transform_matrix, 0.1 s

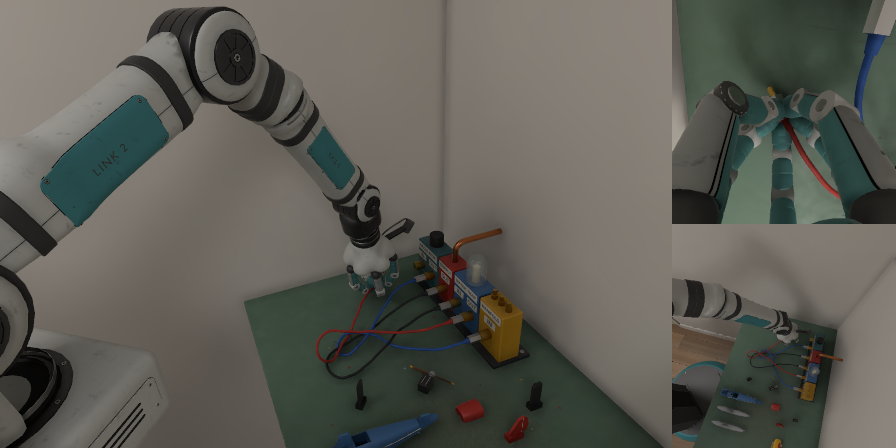R 708 -178 32, 29 -2 -96, -95 14 -29, 8, tips 0 -11 141, 9 -4 145, 8 9 145, -9 9 144, -11 -5 145. Base. Camera -115 -428 662, 81 33 -48, 32 -94 -9
matrix: -0.140 -0.948 0.287 0.708 -0.990 0.139 -0.025 -0.178 -0.016 -0.287 -0.958 0.032; gripper: 0.008; thumb: 0.000 -0.011 0.141; index: 0.009 -0.004 0.145; middle: 0.008 0.009 0.145; ring: -0.009 0.009 0.144; little: -0.011 -0.005 0.145
base: 0.000 0.000 0.000

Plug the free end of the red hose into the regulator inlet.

matrix: -0.165 -0.936 0.310 0.709 -0.986 0.165 -0.027 -0.179 -0.026 -0.311 -0.950 0.037; gripper: 0.000; thumb: 0.000 -0.001 0.135; index: -0.016 0.006 0.125; middle: -0.009 -0.012 0.125; ring: 0.006 -0.009 0.126; little: 0.016 0.005 0.125
